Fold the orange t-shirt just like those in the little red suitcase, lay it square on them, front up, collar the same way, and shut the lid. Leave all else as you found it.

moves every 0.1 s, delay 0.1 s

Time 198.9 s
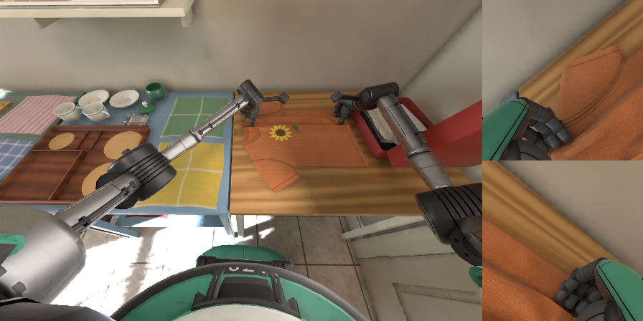C557 R601617380508600502514497599033t515524623i521573625m504573625r488572622l472574609e597572271 L511616380500600503500503400033t515475624i521427626m504427625r488428622l472426609e451572293 E503549

Rt501511498i500494499m500497499 Lt500492498i500505499m500502499r500505500l500505500
Rt503524494i500487498m500494498 Lt501482496i500509498m500504498
Rt504534488i500482496m500491498 L499504500t502474493i500513497m500507498
Rt504527489i500485496m500492498r500498500l500498500 Lt503472490i500514496m500508498
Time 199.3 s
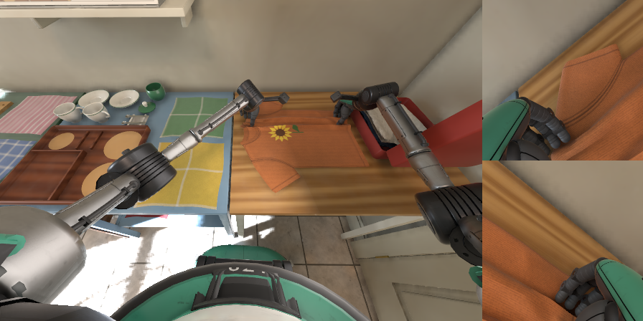C557 R601617380508600502514497599023t515531622i521568624m504570624r488568622l472570609e597572271 L510617380500600502500502400026t515471623i521431625m504429625r488432622l472430609e451572293 E503549

Rt502515494i500489497m500493499r500496500l500496500 L499503500t503480491i500512496m500507498r500502500l500502500
Rt501505499i500493499m500496500r500495500l500495500 L499503500t501491496i500508498m500505499r500504500l500504500
R500504500t500500501i500495499m500498500r500495500l500495500 L500503500t500498500i499505499m500502500r500504500
Rt499497503i500496500m500499501r500496500l500496500 L500504500t500503502i499503500m500501501r500503500l501503500
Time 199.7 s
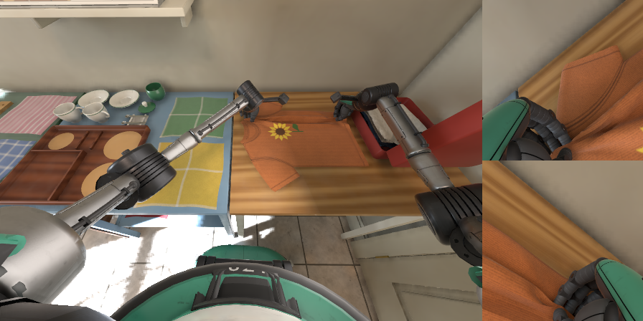C557 R601617380508600502514497599000t517547618i521562624m504562623r488565622l472567610e597572271 L510617380500600503500503400001t517453618i521437623m504436623r488434622l472433610e450573293 E503549

R500505500t499495503i500498500m500500501r500497500l500497500 Lt499506503i500502501r500503500l501503500
Rt499493503i500500501m500501501r500498500 Lt499507503i500500501m500499501
Rm500500501r500497500l500498500 L499505500t499506502m500499501r500502500
Rt500495502r500499500 Lt500505502m500499501
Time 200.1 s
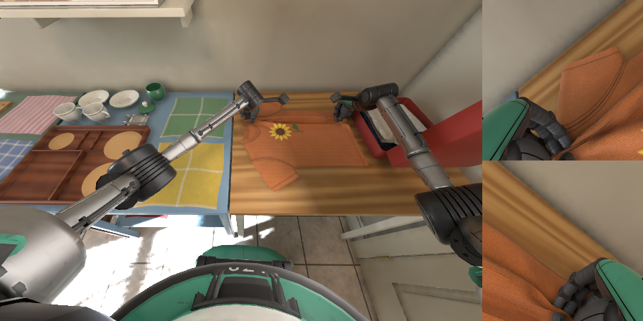C557 R601617381508600503514496599004t516542621i521561624m504562624r488560622l472562609e597572271 L510617380500600503500503400006t516459621i521438624m504437624r488438622l473437610e450573293 E503549

Rt500493502i500502501m500501501r500502500l500501500 L499505500t500506502i500498501r500499500l500499500
Rr500501500l501501500 Lt500507502m500499501r500499500
Rt500499501i500499500m500499500r500498500l501499500 Lt500498499i500501500r500501500l500501500
Rt501505499i500497499m500498499 L499505500t501488496i500505498m500502499
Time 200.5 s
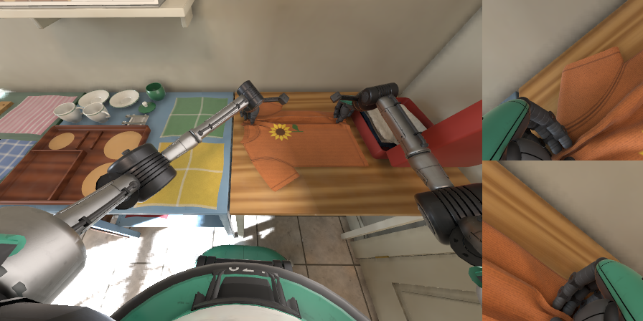C557 R601617381508600503514496599010t515537623i521561625m504562625r488561622l472562610e597572271 L511617381501600503500503400011t515463623i521438624m504436624r488438622l473436610e450573293 E503549

Lt502483494i500508498m500504499
Rt501512496i500494498m500496499l500498500 Lt503477490i500512496m500506498
Rt502519492i499489497m500495498 Lt503479489i500513495m500506498
Rt503523488i499487495m500493497 Lt503478489i499514495m500506498r500502500l500501500
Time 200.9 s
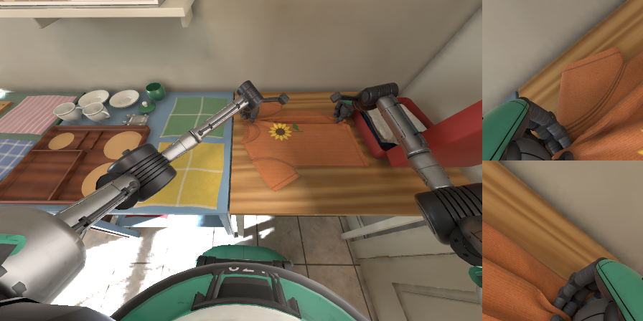C557 R601617381508600503514496599004t516541622i521560624m504560624r488558622l473560609e597572271 L510617380500600503500503400002t516456621i521440624m504438624r488439622l473438609e450573293 E503549

Rt503523488i499486495m500493497r500499500 Lm500506498
R501505499t504524487i500485494l500499500 Lt503478488i499515495l500502500
Rm501493497r500498500 Lt503477488m500506498r500502500
Ri500484494m501492497 Li500516494m501507498l500502500
Rt503524487l500499500
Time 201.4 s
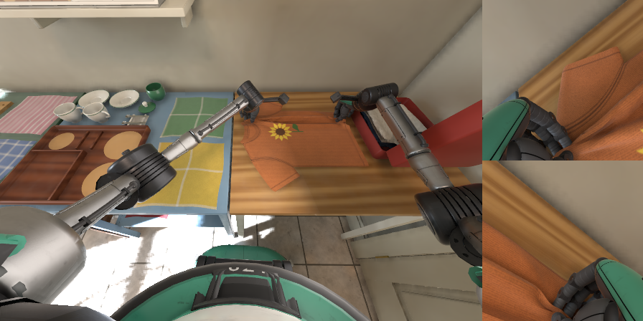C557 R601617381508600503514496599001t516543621i521559624m504559624r488556622l473558609e597572271 L510617380501600503500503400000t516455621i521440624m504440624r488442622l473440609e450573293 E503549

Li499517494
Rt503525487m500492497r500499500 Lt503476487m500507497r500501499l500501500
hold
Ri499483494l500499500 Lr500501500
Lm500507497r500501500
Rm501491497 Li500517493l500501500
Rt503526486i498483493r500499500
Rl500499500
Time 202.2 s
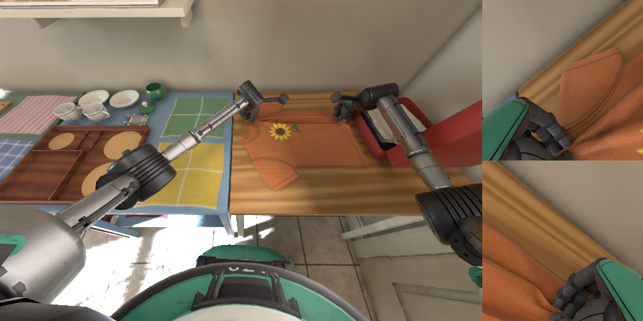C557 R601617381508600503514496599000t516543622i522559625m504558625r488555622l472557609e597572271 L510617380501600503500503400000t516455621i521440625m504441624r488443622l473442609e450573293 E503549

R500503500t503527486i499482493 L499501500t503475487
R501498499 L499496500500500501500
R501492499500500501500r500499500 L499490501
R500486499i497482493m500491496 L499485501501500500500i499518493r500501500
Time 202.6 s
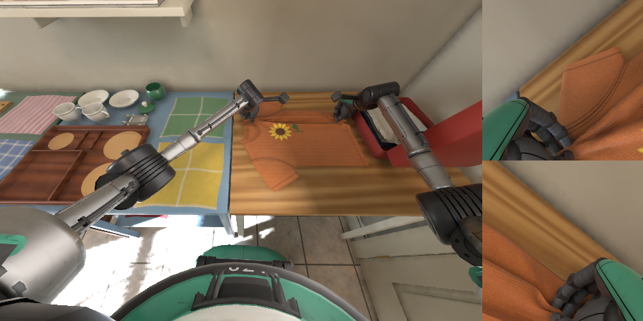C557 R601616380508600502514497599000t517543622i523559625m505558625r488554622l472556609e597572270 L510616380500600503500503400000t516455621i521439625m504441624r488443622l473442609e450572292 E503549

R499481500501499500500l500499500 L498482500501499500500m500508497
R498480500501499500500 L498481499502499500500
R499480499502500500500t503527486i499481492m500491496r500499500 L498480499503500500500
R500479499503500500500i500480492 L498480499503500500500t503475486i498519493r500501500
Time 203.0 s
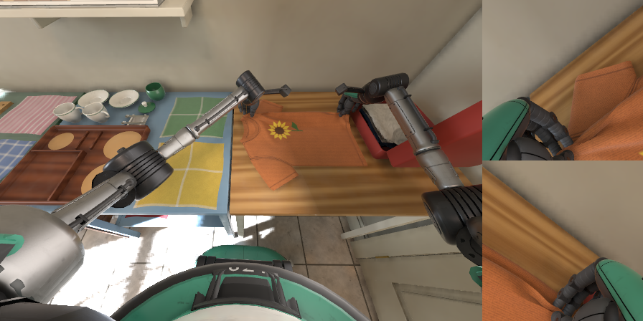C557 R600609380507600504513495599000t516545622i520560626m505557625r488554622l472555609e599571270 L510608380500600506501506400000t517455622i522439625m504441624r488444622l473442609e449572293 E503549

R499479499504500499500 L498479499503500500500
R498478499504500499500m500491496 L498478499504500500500l500501500
R498478499503500500500r500499500l500499500 L498478500504500500500
R499478500503499500500t502526486 L497478500504500500500m501508497
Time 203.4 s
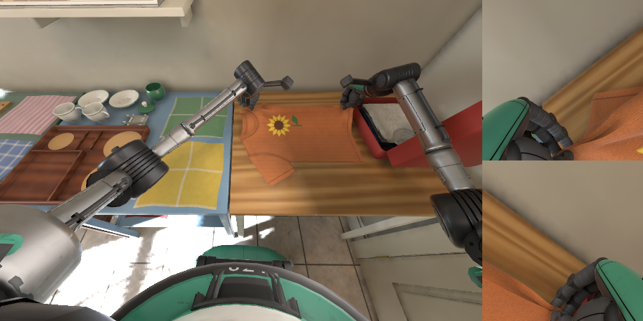C557 R600600380508599509513490599000t517545622i522560626m504557625r488553622l472555609e601570268 L509599380500599511500511401000t516455622i521439625m503441624r488445622l472443609e446571294 E503549

R498479500504499500500i497479492 L498479500503500500500
R498480499504500499500 L498480499503500501500t503474486i499519492
R498481499503500499500t502526486i498478491m501491496 L498481499503500501500r500501500e494495503
R498482499503500500500m501491496 L498483499503500500500e494495503
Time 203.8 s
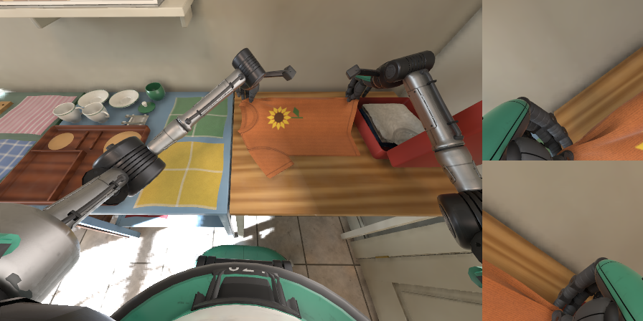C557 R599591380509599515512484598000t516546622i518561626m504556625r488552622l472554609e603569268 L508591380499599516500516401000t516455622i520439625m504442625r488445622l472443609e445570294 E503549

R498484500503500500500r500499500l500499500 L498485499503500500500
R498486500 L498486500503500500500i500520492l500501500
R499491500502500500500 L499490500
R500495499501500500500 L499495500
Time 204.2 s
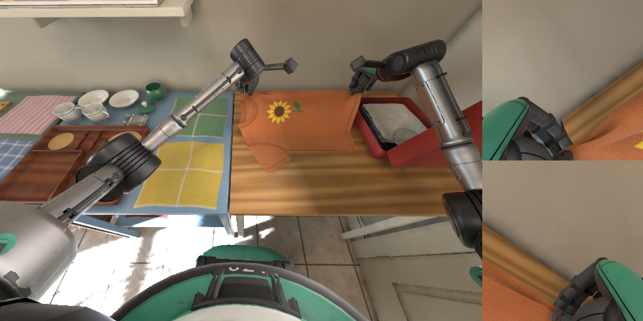C557 R598585380509598518512481597000t516546622i518561626m504556625r488551622l472553609e603568268 L507584380500598520500520402000t516455622i520439625m504442625r488446622l472444609e443568296 E503549

R500499499
hold
hold
R500500500
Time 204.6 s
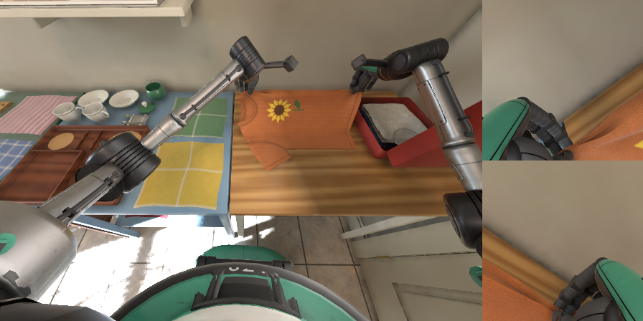C557 R598584380509598518512481597000t516546622i518561626m504556625r488551622l472553609e604568267 L507584380500598520500520402000t516455622i520439625m504442625r488446622l472444609e443568296 E503549

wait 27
R500493501502500500500 L500493500502500500500
R499487501503500499500 L500487501503500500500
R499482501504500499500 L499482501503500500500
R499480501504500499500 L499481501504500500500
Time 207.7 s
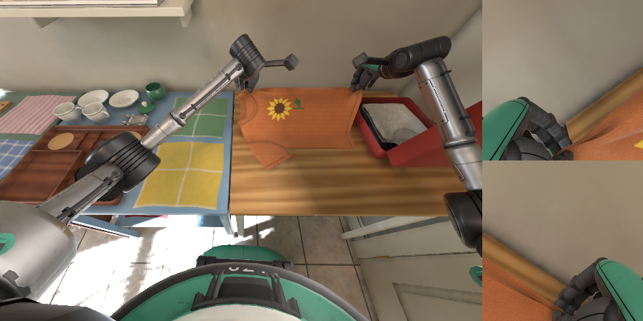C557 R598582380510597521512478597000t516546622i518561626m504556625r488551622l472553609e604568267 L507581380500598522500522402000t516455622i520439625m504442625r488446622l472444609e442567296 E503549

R500478502504499500500 L499479502504500500500
R499477503504499500500 L499478503505500500500
R499477503505500499500 L499476503505500500500
R499476502505500499500 L499475502505500500500
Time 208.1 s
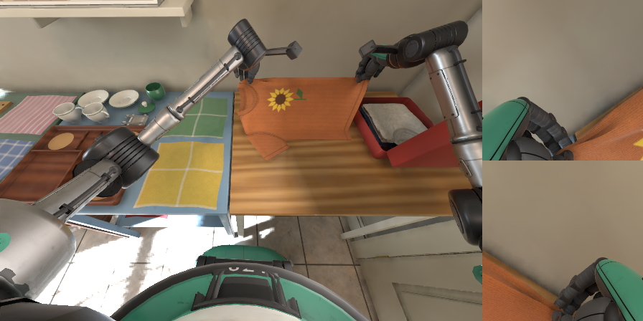C557 R598573381510596526511473596000t516546622i518561626m504556625r488551622l472553609e604566268 L507573381500596528500528404000t516454622i520439625m504442625r488446622l472444609e442565297 E503549

R499473502505500499500 L499474502505500500500
R499472502505500499500 L500473502506500500500
R499473503506499499500 L499473502506500500500e498489505
R499472503506499499500 L499472503506500500500
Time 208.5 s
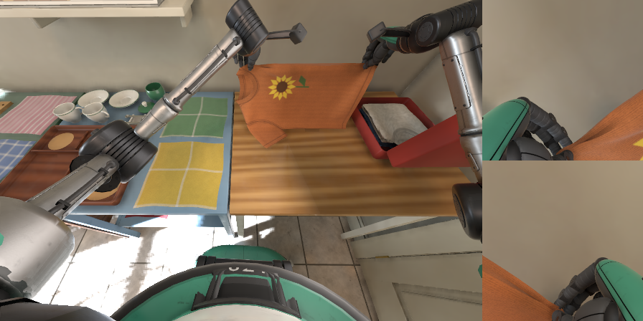C557 R597563382511594533511466593000t516546622i518561626m504556625r488551622l472553609e605564270 L507562383500594535500535406000t516454622i520439625m504441625r488446622l472444609e442562299 E503549

R499471503506500499500 L499472503505500500500
R499472503506500499500 L499472503505500500500m501509496
R499472503506500499500 L499473502506500500500
R499473502506499500500 L499473502506500500500
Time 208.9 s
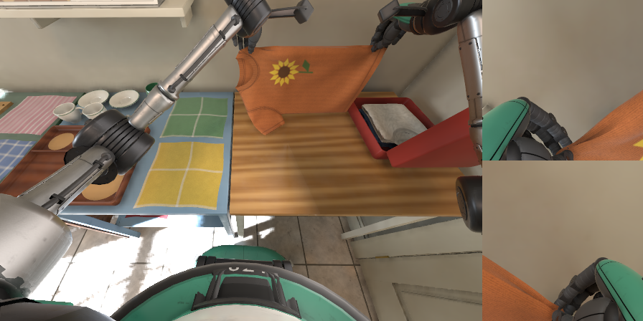C557 R597551384513590541509458590000t516546622i518561626m504556625r488551622l472553609e605562272 L506551384500591542500542409000t516454622i520439625m504441625r488446622l472444609e442558301 E503549

R499474502505499500500 L499474502506500500500
R499475502505500499500 L499475503505500500500
R499476503505500499500 L500476503505500500500
R499477503505500499500e501492504 L499477502505500500500
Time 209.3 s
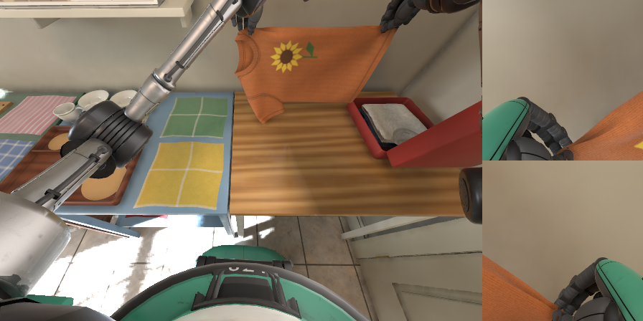C557 R597540386513587548508451587000t516546622i518561626m504556625r488551622l472553609e604559274 L506540386500587549500549413000t516454622i520439626m505441625r488446622l472444609e443554302 E503549

R499478502505500499500 L499478502505500500500
R499480501504500499500 L499480502504500500500m500509496e498490503
R499482502504499500500m500490495 L500482501504500500500
R500485502503500500500 L499485501503500500500
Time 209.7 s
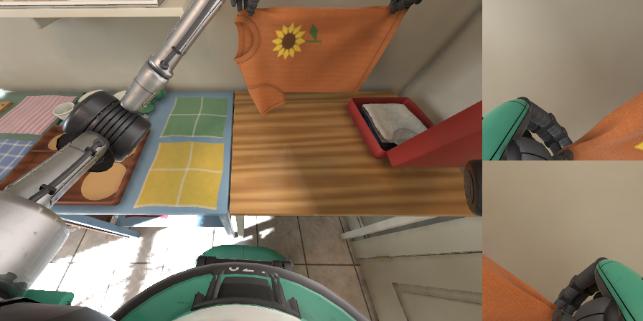C557 R596531387514583553508445583000t516547622i518561626m504556625r488551622l472553609e604556276 L506531387500584555500555416000t516454622i520439626m505441625r488446622l472444609e443550303 E503549

R500490501502500500500t504526486 L500491501
L500496500501500500500
hold
hold
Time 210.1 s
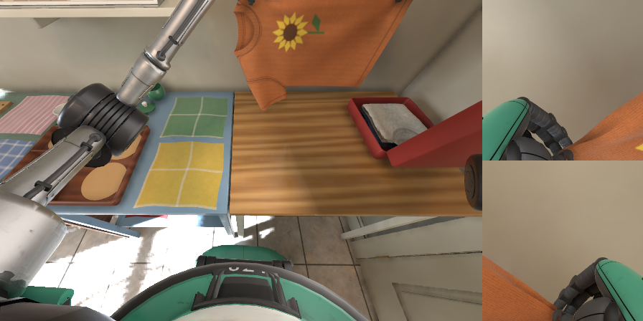C557 R596527388514582556507443582000t516547622i518561626m503556625r488551622l472553609e604555277 L506527387500582557500557418000t516454622i520439626m504441625r488446622l472444609e443548304 E503549

hold
hold
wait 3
R500499501 L499499502 B498500500
R500499504 L499499504 B496500500
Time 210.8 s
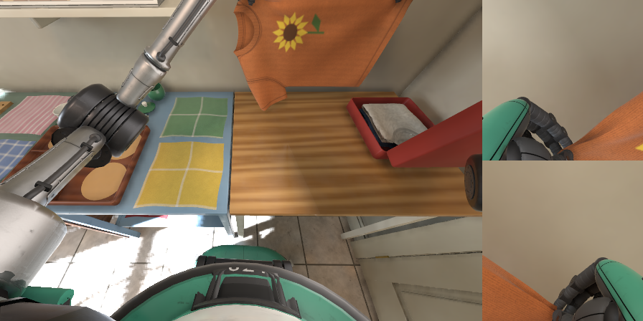C557 R596527388514582556507443582000t516547622i518561626m503556625r488551622l472553609e604555277 L506527387500582557500557418000t516454622i520439626m504441625r488446622l472444609e443549304 E503549

R499499505 L500499505 B494499500
R499498506 L500499506 B493499500
R500499509 L500500509 B491499501
R500500511 L499499511 B489499500
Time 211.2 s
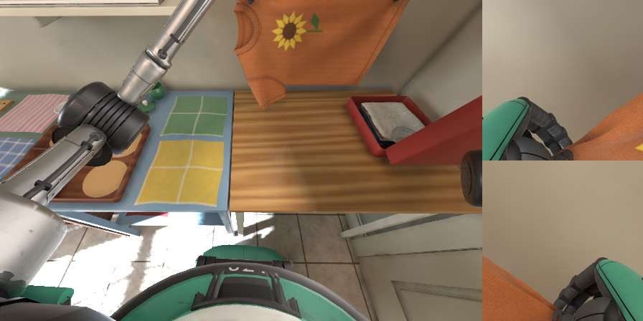C557 R596527390514582556507443582000t516547622i518561626m503556625r488551622l472553609e603554279 L505527390500582557500557418000t516454622i520439626m504441625r488446622l472444609e444548305 E503549

R498499512 L498499512 B487499500
R499498512 L500498512 B486499500
R499499514 L500499513 B485499501
R500499515 L499499515 B484499500
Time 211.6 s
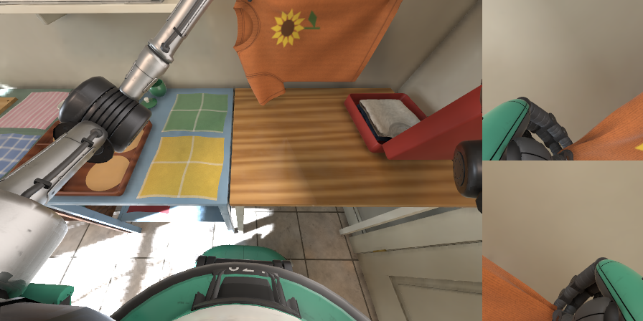C557 R596527396514582556507443582000t516547622i518561626m503556625r488551622l472553609e600552282 L505527396500582557500557418000t516454622i520439626m504441625r488446622l472444609e446546305 E503549

R499501516 L499500516 B483498500
R499499515 L499499516 B483498500
R499499515 L500499515 B483499501
R500499515 L499499515 B484499500
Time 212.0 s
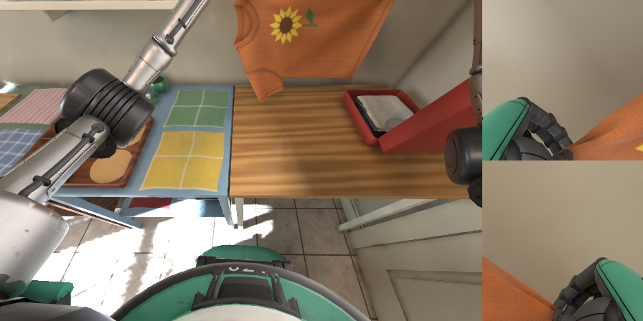C557 R596527403513582556507443582000t516547622i518561626m503556625r488551622l472553609e596549287 L505527402500582557500557418000t516454622i520439626m504441625r488446622l472444609e448543306 E503549

R498499516 L497499516 B484498500
R499500515 L499499515 B485498500
R500500514 L500500514 B486499501
R500499512 L500499512 B487499500
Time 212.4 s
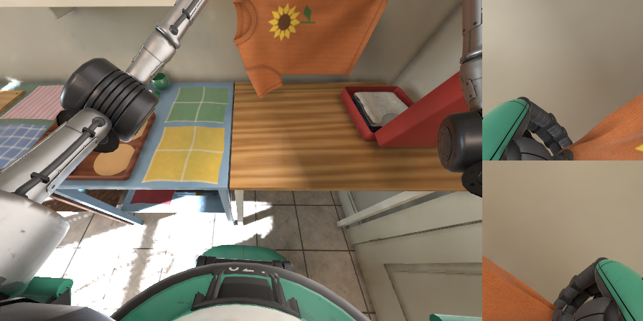C557 R595527409514582556507443582000t516547622i518561626m503556625r488551622l472553609e592545290 L505527409500582557500557418000t516454622i520439626m504441625r488446622l472444609e451540306 E503549

R498499511 L499500511 B488499500
R499499509 L499499509 B490499500
R500500508 L499499508 B492499500
R500500506 L500500507 B493500500
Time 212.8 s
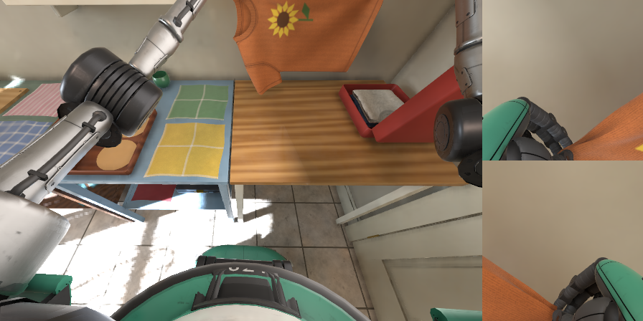C557 R595527414513582556507443582000t516547622i518561626m503556625r488551622l472553609e588541293 L504527413500582557500557418000t516454622i520439626m504441625r488446622l472444609e454537306 E503549

R500500504 B495500500
R499499502 L499499501
hold
hold
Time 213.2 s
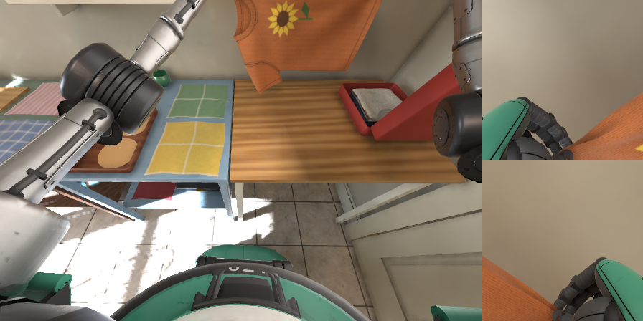C557 R595527415514582556507443582000t516547622i518561626m503556625r488551622l472553609e587540293 L504527415500582557500557418000t516454622i520439626m504441625r488446622l472444609e455536306 E503549

L500500501
hold
hold
hold
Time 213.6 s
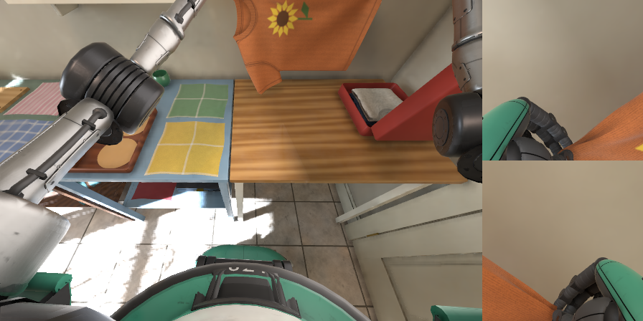C557 R595527415514582556507443582000t516547622i518561626m503556625r488551622l472553609e587540293 L504527415500582557500557418000t516454622i520439626m504441625r488446622l472444609e455535305 E503549

hold
hold
hold
E499499
E484491
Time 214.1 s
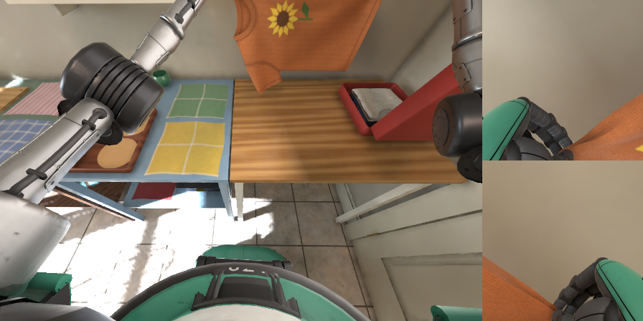C557 R595527415514582556507443582000t516547622i518561626m503556625r488551622l472553609e587540293 L504527415500582557500557418000t516454622i520439626m504441625r488446622l472444609e455535305 E503549

E457477
E431463
E422458
E437466
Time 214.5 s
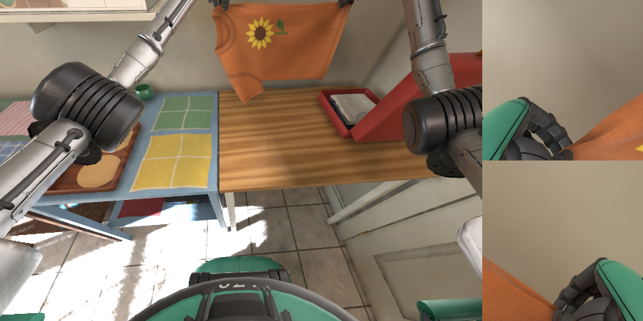C553 R570528425506582557497443582000t516547622i518561626m503556625r488551622l472553609e578541303 L481528413492582557511557419000t516454622i520439626m504441625r488446622l472444609e446537298 E495545

hold
hold
hold
hold
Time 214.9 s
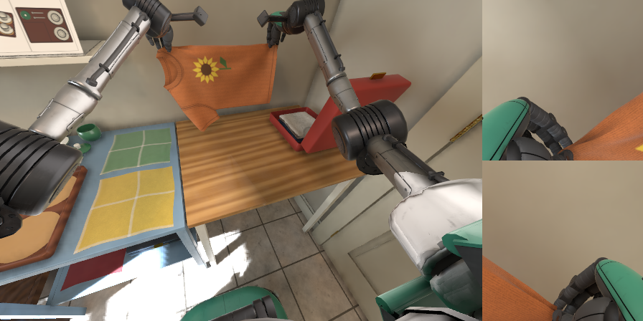C546 R528530434494582557479443579000t516547622i518561626m503556625r488551622l472553609e561543316 L443530403480582554528557423000t516454622i520439626m504441625r488446622l472444609e434539283 E483538

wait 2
R500500499 L500500499
R501503497 L501503497
R503507494499500500500 L502507494499500500500
R504510492 L503510493
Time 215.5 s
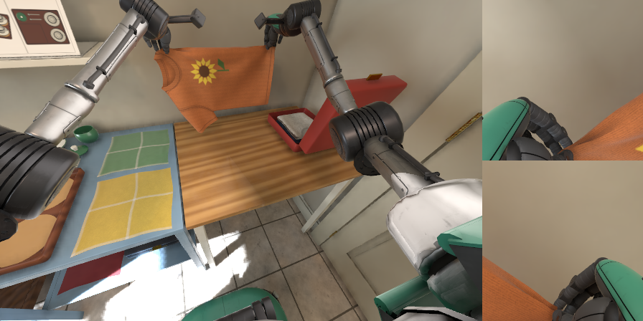C545 R527531433494582557479443579000t516547622i518561626m503556625r488551622l472553609e561544316 L442531402480582554528557423000t516454622i520439626m504441625r488446622l472444609e433539283 E483538

R504511491499500500500 L504510492499500499500
R504511491499501500500 L504511491499500499500
R504511491498500500500 L504512491498500499500
R505512490498500499500 L504512490
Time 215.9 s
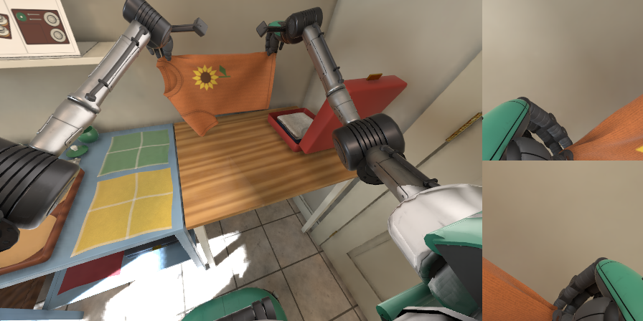C545 R528535430494582556479444580000t516547622i518561626m503556625r488551622l472553609e565549314 L443535399481583553528556422000t516454622i520439626m504441625r488446622l472444609e431544282 E483538

R505513488 L504512489498501499500
R505513487498500500500 L505513488
R505513487 L505513487
R505513487498500500500 L505514486498500500500
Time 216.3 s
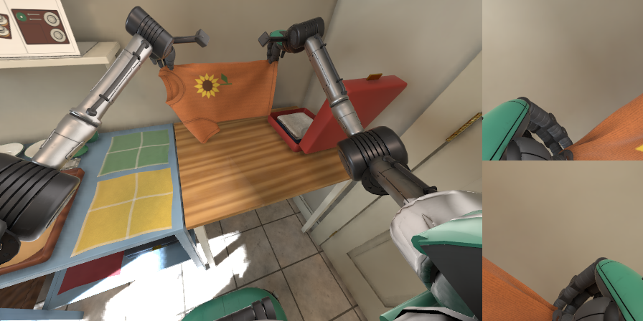C545 R531541425495584554479446581000t516547622i518561626m503556625r488551622l472553609e570555312 L445541395482584551528554421000t516454622i520439626m504441625r488446622l472444609e428550280 E483538

R506514486 L505514486
R506514485498500499500 L505513486498500499500
R506514485 L505514485498500499500
R505514485498500500500 L505514484498500499500
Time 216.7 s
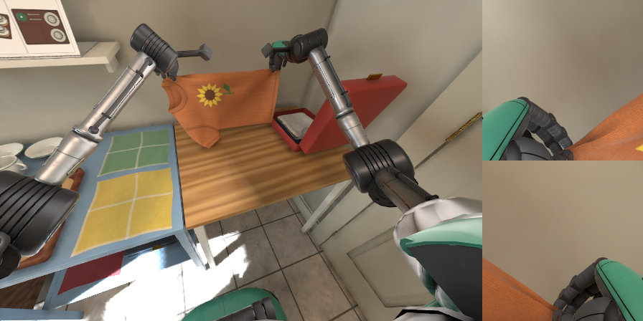C545 R533547419495585552479448583000t516547622i518561626m503556625r488551622l472553609e575560309 L448547389482585549529552420000t516454622i520439626m504441625r488446622l472444609e426556277 E483538

R506514485498501500500 L505514484498500499500
R506513484498501500500 L506514484498500499500
R506513484498500499500 L506513485498500500500e494509494
R506514484498500499500 L506513484498500500500e494508494
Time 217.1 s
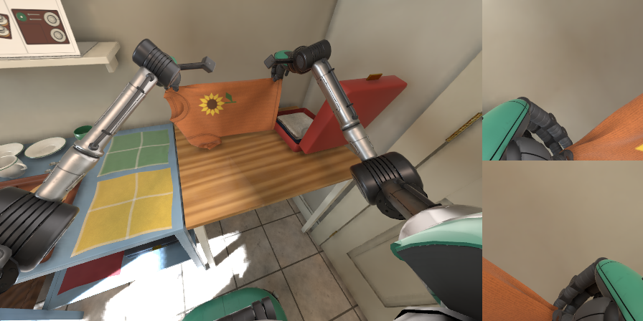C545 R535553413496586551479450584000t516547622i518561626m503556625r488551622l472553609e580565304 L450553382484587547529550418000t516454622i520439626m504441625r488446622l472444609e424561274 E483538

R506513485498500500500 L506513484498500499500
R505512485498500500500 L505512484498500499500
R505512484498500500500 L505512484
R505511485498500499500 L505511485498500500500
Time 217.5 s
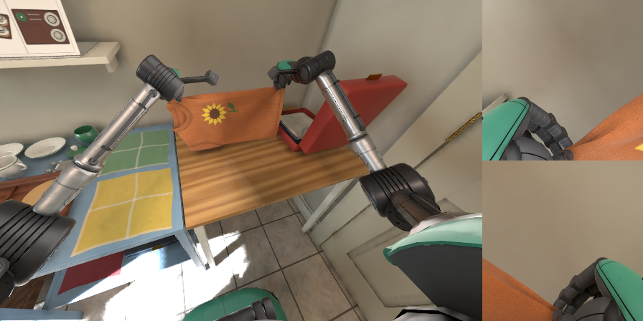C545 R537558407496587548479452585000t516547622i518561626m503556625r488551622l472553609e585569300 L452558376484588545530548417000t516454622i520439626m504441625r488446622l472444609e421566271 E483538

R505510486498500499500 L505511485
R505509486 L505509486498500499500
R505509486498500500500 L504509486
R505508487 L504508487
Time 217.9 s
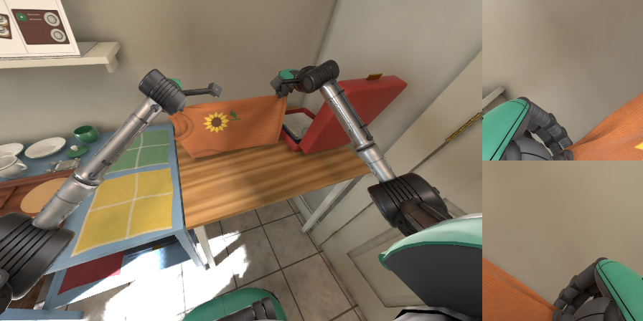C545 R539563400497588547479454586000t516547622i518561626m503556625r488551622l472553609e590571295 L454563370485589543530546416000t516454622i520439626m504441625r488446622l472444609e420570268 E483538

R504507488 L504508487499500500500
R503507489499500500500e510500492 L504506488498500500500
R504506491 L503506490
R502503494499500500500 L502504494
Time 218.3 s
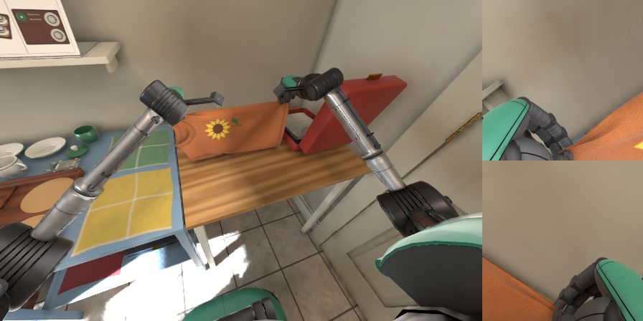C545 R541566395497589545479455587000t516547622i518561626m503556625r488551622l472553609e594572291 L456566364485590542530544416000t516454622i520439626m504441625r488446622l472444609e419573266 E483538

hold
hold
R500500500
hold
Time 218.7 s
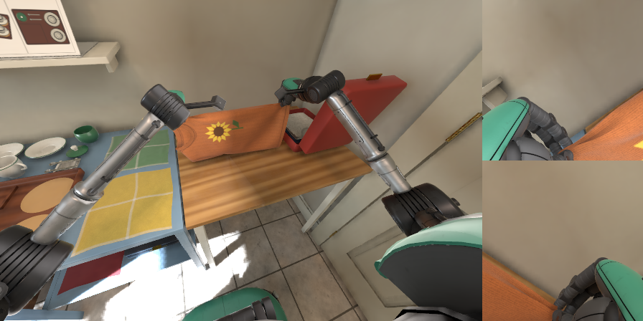C545 R542567394497590544479456587000t516547622i518561626m503556625r488551622l472553609e595572290 L457568363485590541530544415000t516454622i520439626m504441625r488446622l472444609e419573265 E483538

hold
hold
hold
hold
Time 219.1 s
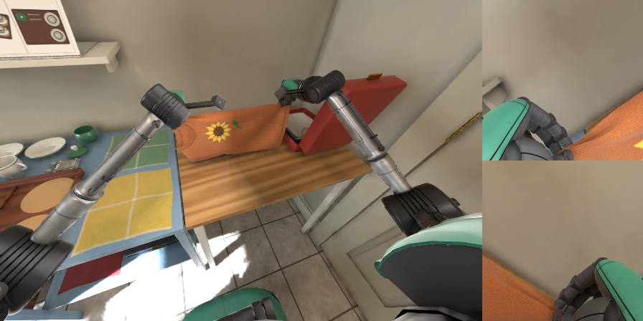C545 R542567394497590544479456587000t516547622i518561626m503556625r488551622l472553609e595572290 L457568363485590541530544415000t516454622i520439626m504441625r488446622l472444609e419573265 E483538

hold
hold
hold
hold
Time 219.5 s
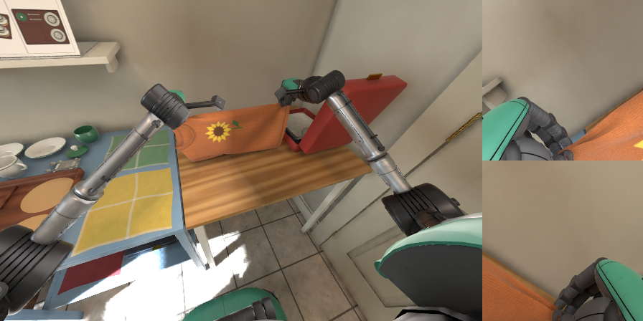C545 R542567394497590544479456587000t516547622i518561626m503556625r488551622l472553609e595572290 L457568363485590541530544415000t516454622i520439626m504441625r488446622l472444609e419573265 E483538

hold
hold
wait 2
R502503496 L501503496
R503507493499500499500 L502507493499500499500
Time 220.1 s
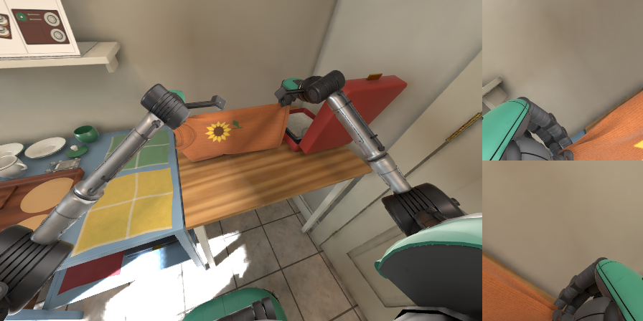C545 R542567394497590544479456587000t516547622i518561626m503556625r488551622l472553609e595572290 L457568363485590541530544415000t516454622i520439626m504441625r488446622l472444609e419573265 E483538

R504509491 L503509491
R503510490 L504509490
R504511490499500500500 L504510489e496504494
R504511489 L504512489499500500500
